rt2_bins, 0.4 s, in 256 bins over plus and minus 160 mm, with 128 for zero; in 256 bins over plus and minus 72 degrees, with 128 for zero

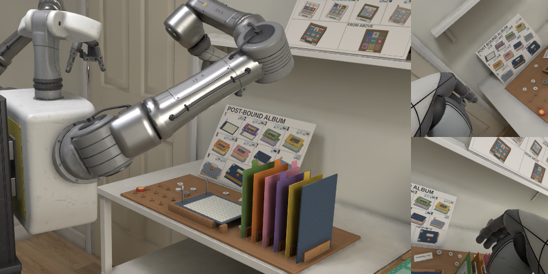R 541 9 423, 14 12 -98, 96 -25 11, 75, tips 11 5 134, 25 96 135, 6 96 135, -11 96 131. L 357 542 428, 0 0 -100, -100 0 0, 73, tips 9 10 133, 17 -111 135, 7 -47 81, -11 -43 72. Base. Camera -335 -1236 697, 54 80 -26, 84 -55 3

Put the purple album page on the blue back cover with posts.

0 132 93 93 141 118 105 150 130 138 128 128 116 128 128 117 128 128 117 128 128 128 128 128 128 128 76 128 128 128 128 128 128 128 128 128 128 128 128 128 128 128
